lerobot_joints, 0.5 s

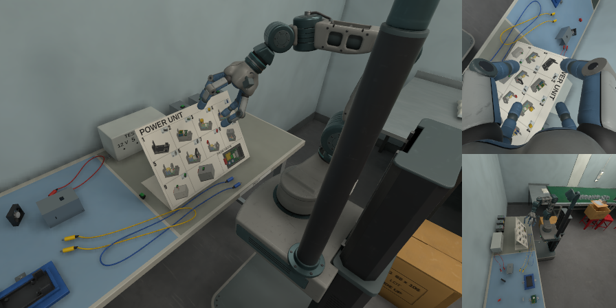R joints 95 -108 -17 118 -34 41 49, 360 65 345, 37 52 -77, 93 -17 33, 98, tips 0 -57 158, 60 0 158, 0 60 158, -60 0 158. Torso joints 590. Base. Camera -137 555 735, 51 -59 -63, -73 -68 5
{"j1.pos": 95.0, "j2.pos": -108.3, "j3.pos": -16.9, "j4.pos": 118.0, "j5.pos": -34.2, "j6.pos": 41.4, "j7.pos": 49.0, "grip.pos": 61, "thumb_x.pos": 0.0, "thumb_y.pos": -56.6, "thumb_z.pos": 157.7, "index_x.pos": 60.1, "index_y.pos": 0.0, "index_z.pos": 157.8, "middle_x.pos": 0.0, "middle_y.pos": 60.1, "middle_z.pos": 157.8, "ring_x.pos": -60.1, "ring_y.pos": 0.0, "ring_z.pos": 157.8, "t1.pos": 590.1, "forward.pos": 0.0, "left.pos": 0.0, "turn_left.pos": 0.0}

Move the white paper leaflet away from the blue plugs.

{"j1.pos": 82.7, "j2.pos": -108.8, "j3.pos": -8.3, "j4.pos": 102.1, "j5.pos": -10.4, "j6.pos": 60.6, "j7.pos": 28.7, "grip.pos": 33, "thumb_x.pos": 0.0, "thumb_y.pos": -33.0, "thumb_z.pos": 157.7, "index_x.pos": 36.7, "index_y.pos": 0.0, "index_z.pos": 157.9, "middle_x.pos": 0.0, "middle_y.pos": 36.7, "middle_z.pos": 157.9, "ring_x.pos": -36.7, "ring_y.pos": 0.0, "ring_z.pos": 157.9, "t1.pos": 590.0, "forward.pos": 0.0, "left.pos": 0.0, "turn_left.pos": 0.0}
